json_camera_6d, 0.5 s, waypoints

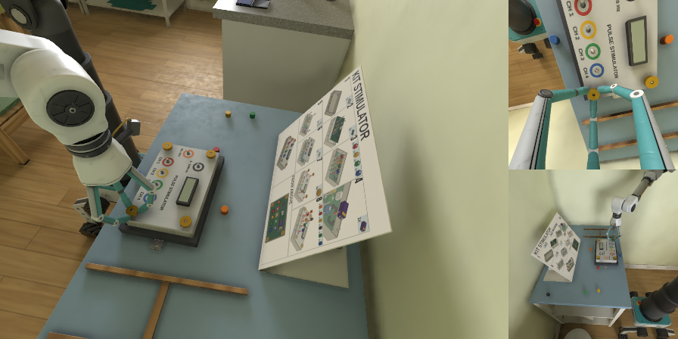R -259 86 536, -8 61 79, 61 66 -45, 18, tips 0 -15 199, 14 7 199, -13 8 199. Base. Camera 557, 8 -62 -78
{"arm": {"position": [-0.259, 0.086, 0.536], "rotation": [0.789, -0.440, 0.429, 0.609, 0.656, -0.446], "gripper": 0.018, "thumb": [0.000, -0.015, 0.199], "index": [0.014, 0.007, 0.199], "middle": [-0.013, 0.008, 0.199]}, "base": [0.000, 0.000, 0.000]}

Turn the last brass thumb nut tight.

{"arm": {"position": [-0.258, 0.086, 0.535], "rotation": [0.828, 0.482, -0.286, -0.554, 0.627, -0.548], "gripper": 0.003, "thumb": [0.000, -0.008, 0.197], "index": [0.003, 0.001, 0.195], "middle": [-0.004, 0.003, 0.196]}, "base": [0.000, 0.000, 0.000]}
